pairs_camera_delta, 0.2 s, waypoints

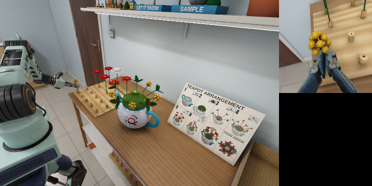R -551 -61 1164, 59 16 79, 68 42 -60, 2. Base. Camera 666, 4 -84 -53

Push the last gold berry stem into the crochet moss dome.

position x=+1 y=-28 z=-17 rotation rx=+0.1 ry=+0.0 rz=+0.1 grip=-2 | base forward=+0 left=+0 turn_left=+0.0
